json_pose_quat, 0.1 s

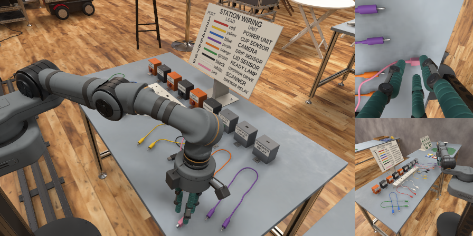R 420 -437 47, -13 -1 -99, -55 -83 8, 31. Base. Camera 178 -742 694, 45 64 -62, 82 -57 0
{"arm": {"position": [0.420, -0.437, 0.047], "rotation": [0.026, 0.955, -0.290, -0.061], "gripper": 0.031}, "base": [0.000, 0.000, 0.000]}

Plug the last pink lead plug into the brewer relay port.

{"arm": {"position": [0.421, -0.441, 0.025], "rotation": [0.028, 0.954, -0.292, -0.056]}}
